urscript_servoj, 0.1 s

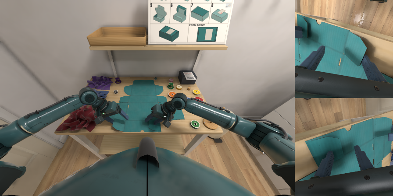R joints 47 36 -67 106 73 -63 57, 403 -22 37, 1 57 -82, -2 82 57, 50. L joints 42 52 -56 112 79 -74 49, 403 155 54, 1 -44 -90, -1 90 -44, 86. Torso joints 378. Base. Head 0 46. Camera 109 0 527, 70 0 -72, 0 -100 0
servoj([0.8124, 0.6290, -1.1725, 1.8519, 1.2712, -1.1065, 0.9964]) # right
rq_move(140) # right
servoj([0.7336, 0.9081, -0.9722, 1.9476, 1.3752, -1.2905, 0.8495]) # left
rq_move(55) # left
set_torso([0.378])
set_base([0.000, 0.000, 0.0000])
set_head([-0.0006, 0.7994])

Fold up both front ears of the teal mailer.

servoj([0.8058, 0.6254, -1.1747, 1.8434, 1.2752, -1.0983, 0.9891]) # right
servoj([0.7076, 0.9153, -0.9402, 1.9456, 1.4397, -1.2372, 0.8116]) # left
rq_move(90) # left
set_base([0.000, 0.000, -0.0002])
